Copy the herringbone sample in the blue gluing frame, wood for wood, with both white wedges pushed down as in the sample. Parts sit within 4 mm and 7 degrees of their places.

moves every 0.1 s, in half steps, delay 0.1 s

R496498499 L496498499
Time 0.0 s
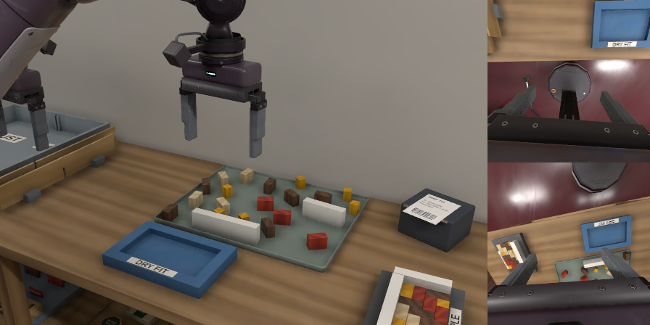C524 R492573430500600500417500555110e468498358 L401584461500600500583500445110e327482452

R496494499 L497494500
R496482499e501484506 L498484499e504486501
R497468498e501468506 L497468498e506468502
R497456498e501458506 L496456499e503460502
R496446499e497456508 L496448499e498458499
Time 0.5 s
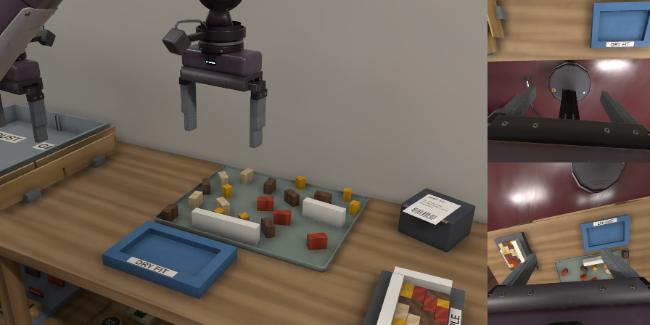C524 R492568430500600500417500555110e467494358 L401579461499600500583500445110e326478451

R497450500e498458509 L496452499e501460498
R497456500e499460507 L497456500e504460501
R497460500e501460506 L497462500e506462502
R497460500e501460506 L498462499e506462502
R497460498e501460506 L497460498e504462501
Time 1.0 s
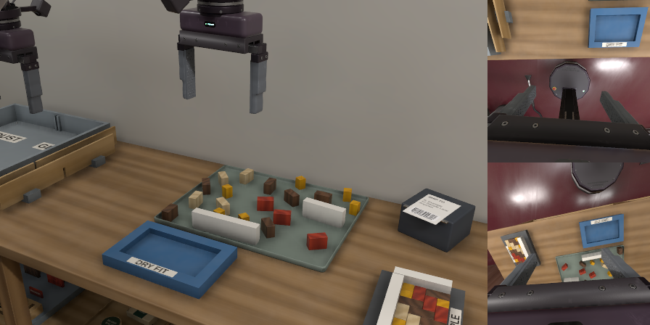C524 R492555430500600500417500555110e467482358 L401566461500600500584500445110e326467451

R497462498e501462506 L496462499e504462501
R496460499e501462506 L496462499e506462502
R496466499e503464505 L496468499e508464506
R496480499e506474505 L496480499e509472507
hold
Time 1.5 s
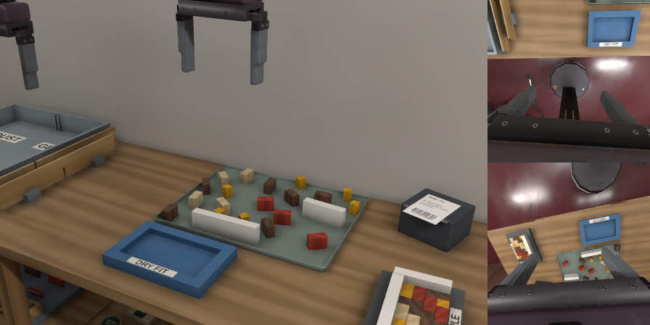C524 R492545430500600500417500555110e467471358 L401557461500600500583500445110e326456451

hold
hold
hold
hold
B500499502
B500497507
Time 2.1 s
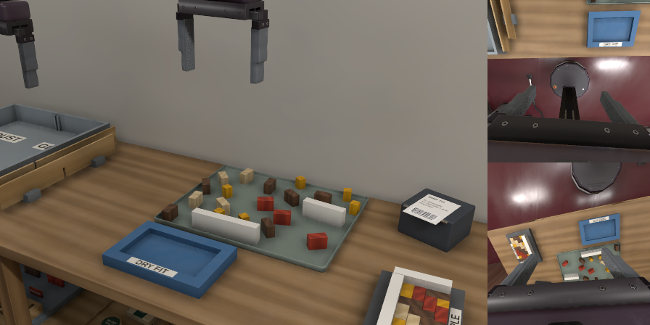C524 R492545430500600500417500555110e468470358 L401557461499600500583500445110e327454452

B500495515
B501492524
B501488533
B501485541
B501482548
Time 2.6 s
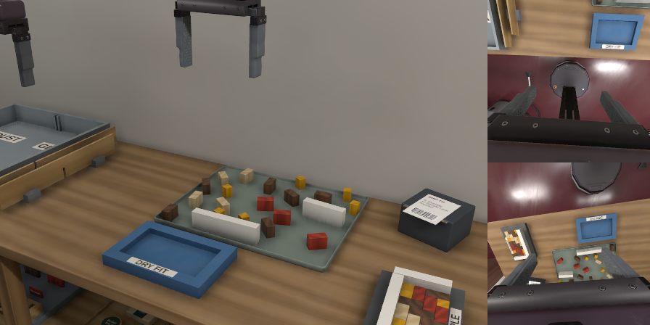C524 R491545438500600500413500549110e472470364 L398556462500600500587500451110e325454447

B501480554
B502479561
B502477566
B502475570
B503473574
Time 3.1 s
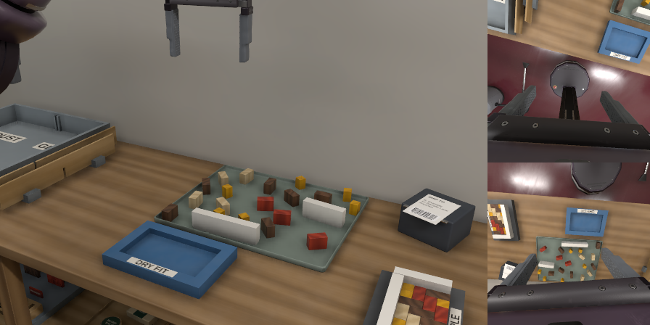C524 R485545460500600500404500529110e482470385 L388556463500600500596500472110e320454433

B503472577
B503472579
B503472579
B503472579
B503472578
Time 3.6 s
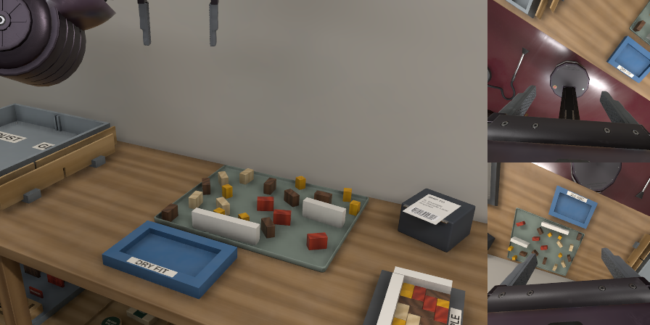C524 R469546488500600500400500499110e489470415 L376556462500600500600500501110e319454413

B503473576
B502474574
B502475570
B502477564
B502479559
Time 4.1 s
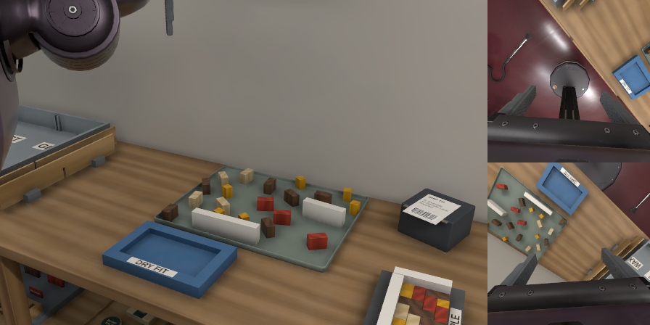C524 R445546509500600500405500470110e486470445 L364556458500600500595500530110e324454395

B501481553
B501483546
B501486538
B501489531
B500492522
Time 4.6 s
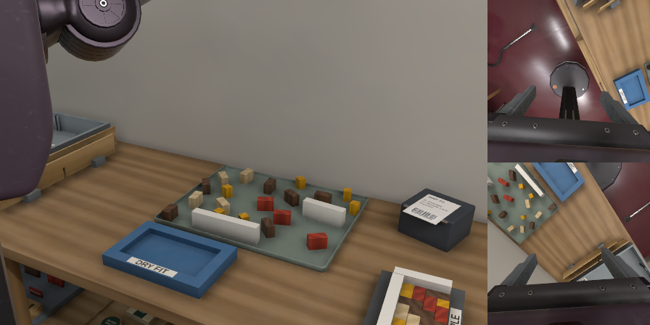C524 R427545519500600500412500452110e479470465 L357556453500600500588500548110e331454383

B500495513
B500498505
hold
hold
E493500
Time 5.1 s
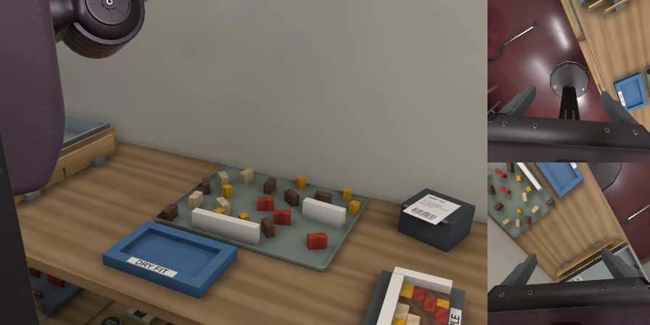C524 R422545521500600500415500448110e477470469 L356556452500600500585500552110e333454381

E472500
E441500
E409500
E382500
E364500
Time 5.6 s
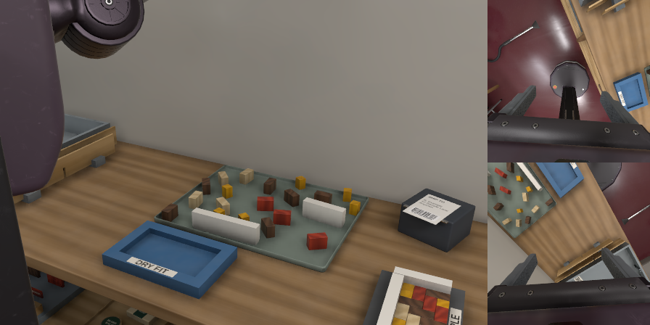C524 R422545521500600500415500448110e477470469 L356556452500600499585500552110e333454381

E358500
E364500
E382500
E410500
E445500
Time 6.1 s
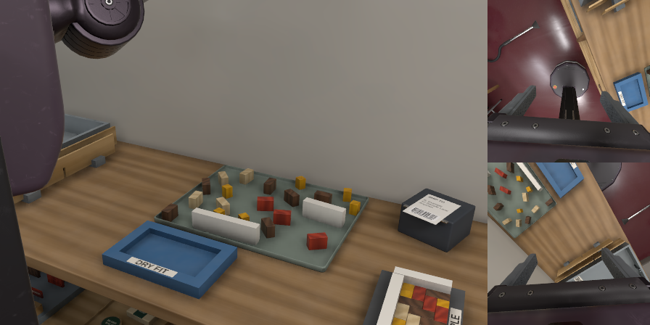C524 R422545521500600500415500448110e477470469 L356556452500600500585500552110e333454381

hold
hold
hold
hold
hold
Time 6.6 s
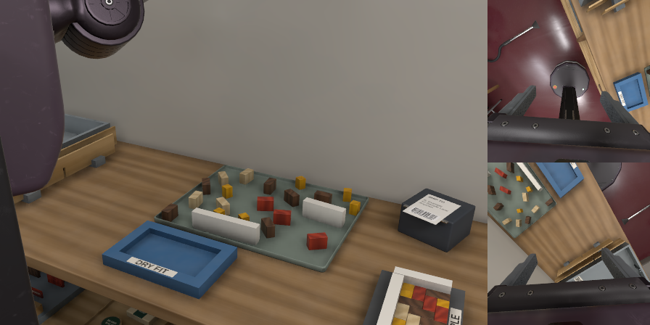C524 R422545521500600500415500448110e477470469 L356556452500600500585500552110e333454381

hold
R519516492500510500460e509500495
R541536486500522500460e532510492
R562554482500532500460e553524493
R579570480500538500500e563530488
R586576478500542500460e560528481
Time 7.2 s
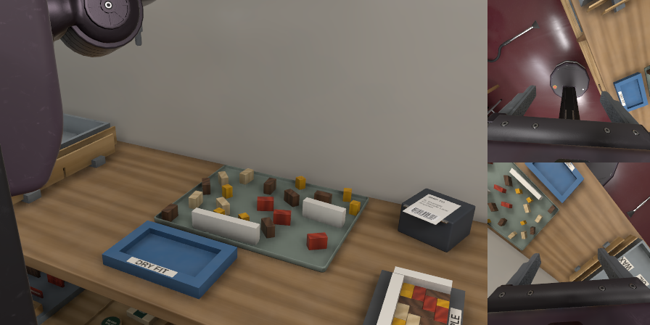C524 R433555519500600499406500465090e485473467 L356556452500600500585500552110e333454381

R584576476500542500464e559532480
R581576477501542498500
R581576477501544498500
R583574478501544498500
R580572478500540500500e548548474
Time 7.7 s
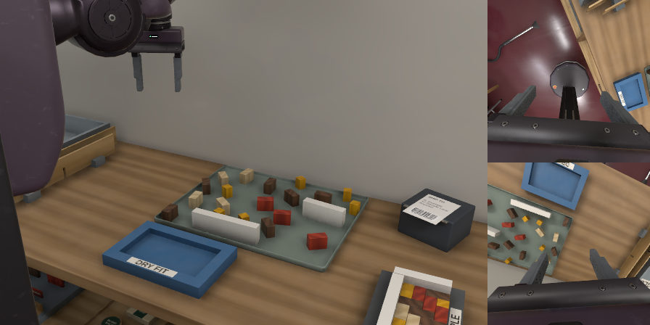C524 R457578514500600500400500507070e504486461 L356556452500600500585500552110e332454381

R564558479500532500500
R545538484501522498500
R523518490501512498500
hold
hold
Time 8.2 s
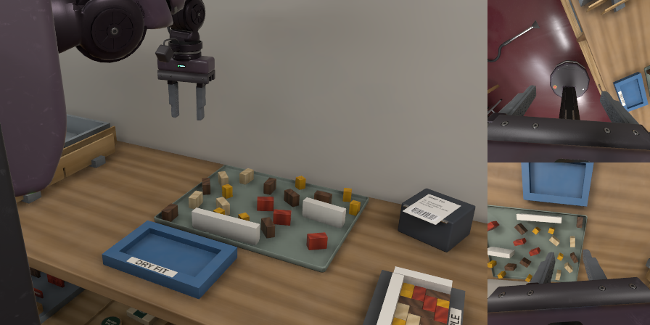C524 R470589511499600500404499529047e512493455 L356556452500600500585500552110e332454381

hold
hold
hold
hold
R499496494
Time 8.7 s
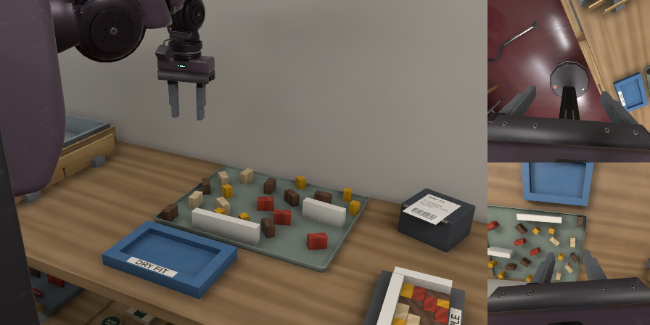C524 R470589511499600500404500529047e512493455 L356556452500600499585500552110e333454381

hold
hold
hold
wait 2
R504500501500504500500
R512504507500506503500e508518503
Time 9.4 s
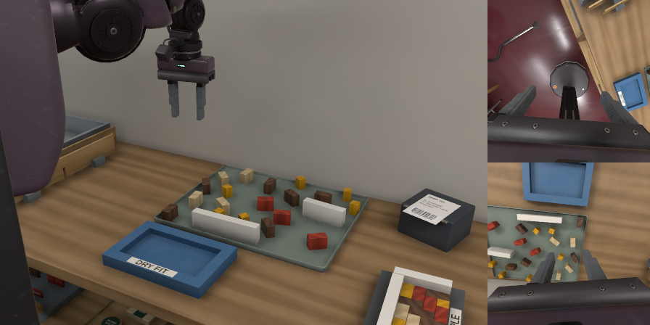C524 R470589511500600500404500529047e512492455 L356556452500600500585500552110e332454381

R519510512501508506500e513524500
R522514517502512507500e514528498
R525518520501514508500e516536499
R527524521500514510500e516540499
R530532520500516510500e515550504
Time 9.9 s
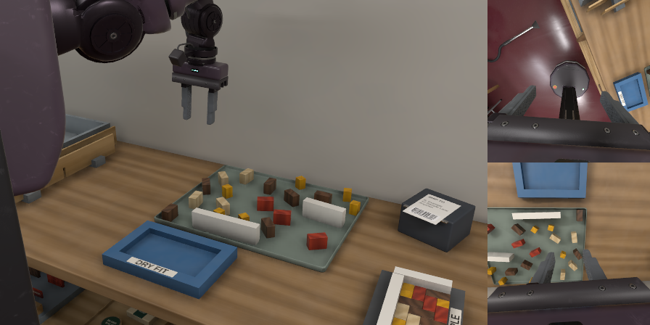C524 R476594516493600500408493539047e516499454 L356556452500600500585500552110e332454381

R530540520498516509500e514552505
R527546521498514509500e509556512
R523550520498512506500e503556515
R519554522498510506500e499556522
R515556519496508505500e492554527
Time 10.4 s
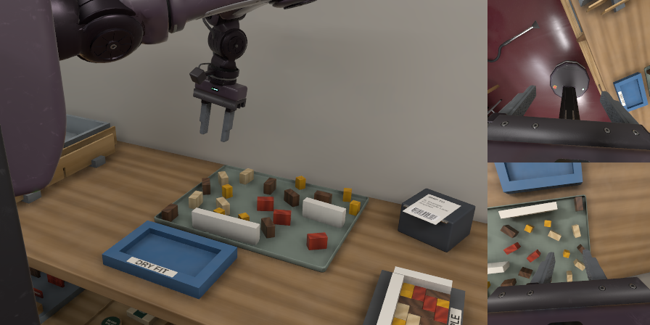C524 R484607523485599499415487551047e518512456 L356557452500600500585500552110e332454381

R510552523497504500500e486546535
R511552521497502498500e480542535
R508542526498502496500
R509536527499500494500
R510526530500498493500e475528536
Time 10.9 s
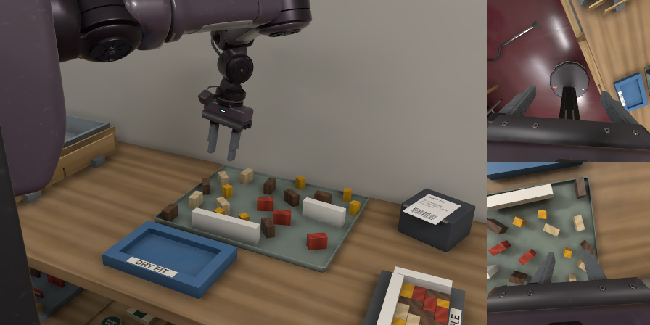C524 R486621530485599496417489554047e514524464 L356556452500600500585500552110e332454381

R513518533502496491500e472516536
R513508535503496490500e471504538
R516500532504496488500e474496533
R517492531504496488500e475496526
R515490527503498490500e475496526
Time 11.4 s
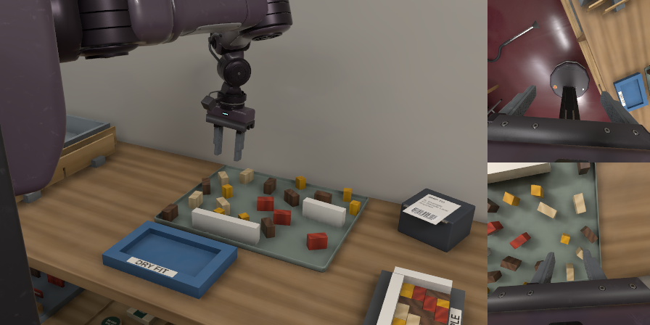C524 R490625540494600498414496551047e507528473 L356557452500600499585500552110e332454381

R513490520502498491500e477498520
R511490516503498492500e484498518
R507494508
R502496501
hold
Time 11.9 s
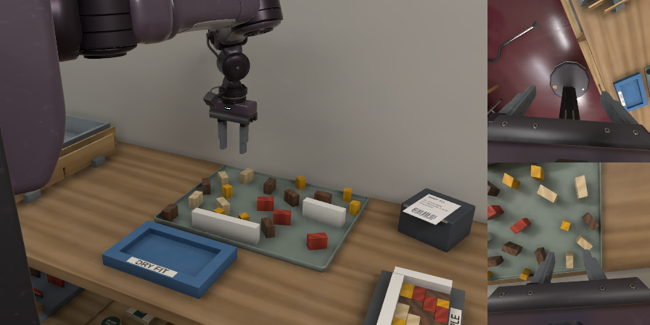C524 R493623546500600500413500550047e503527477 L356556452500600500585500552110e332454381

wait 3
R497496498
hold
R498498496
hold
hold
R509514512504502498480
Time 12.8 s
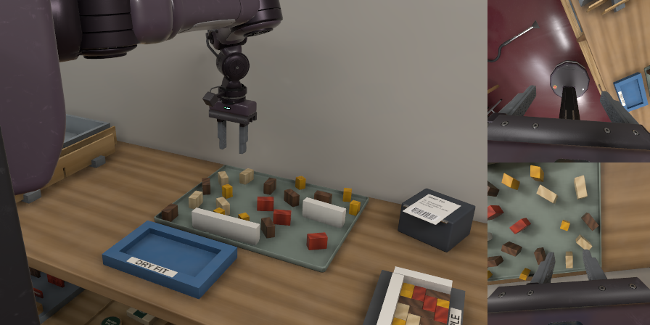C524 R493623546500600500413500550047e503527477 L356556452500600500585500552110e332454381

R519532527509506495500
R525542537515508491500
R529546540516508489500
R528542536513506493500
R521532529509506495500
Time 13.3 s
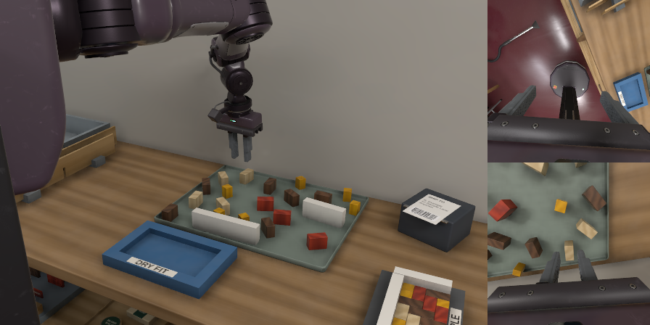C524 R499634555506599509417500555027e499530481 L356556452500600500585500552110e332454381

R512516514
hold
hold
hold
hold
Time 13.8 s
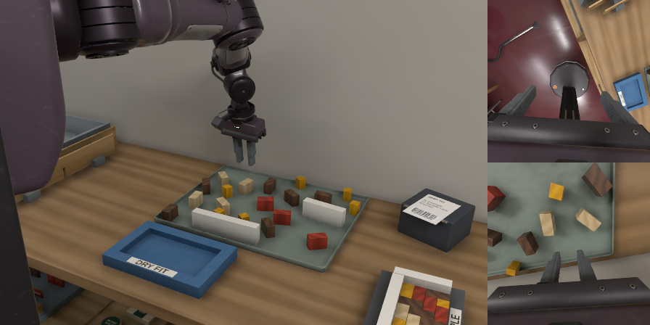C524 R502637558508599512418500557027e495533483 L356556452500600500585500552110e332454381

hold
R481498493500472500500
R464498488497444500500
R458498485492436504500
R457498484486434505500e470496522
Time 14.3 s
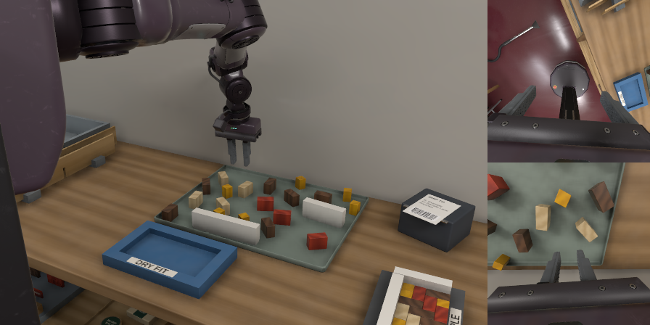C524 R497638557505599512405501532027e496533482 L356556452500600499585500552110e332454381

R455500483483430502500e457498530
R458502485483434499500e448504531
R473518486488454499500
R485530491497474500500
R495534491500488500500
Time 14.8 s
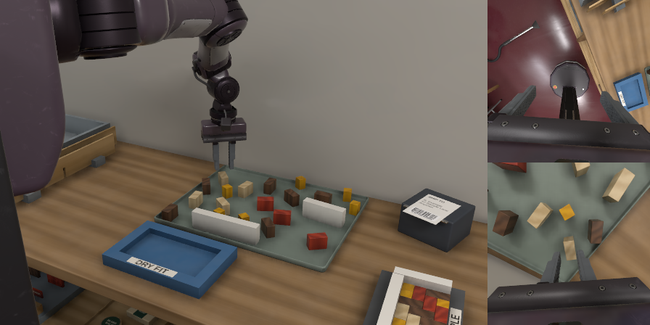C524 R487641554500600500402500478027e487533488 L356557452500600499585500552110e332454380

R499530494
R498518496
hold
hold
hold
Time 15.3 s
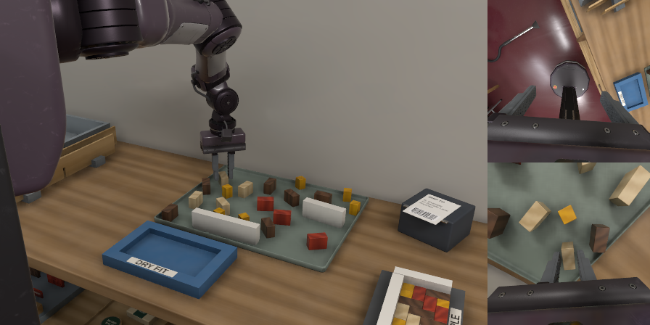C524 R486647554500600500403500475027e484537489 L356556452500600500585500552110e332454380

R501496496500500500489
hold
hold
hold
R498492496
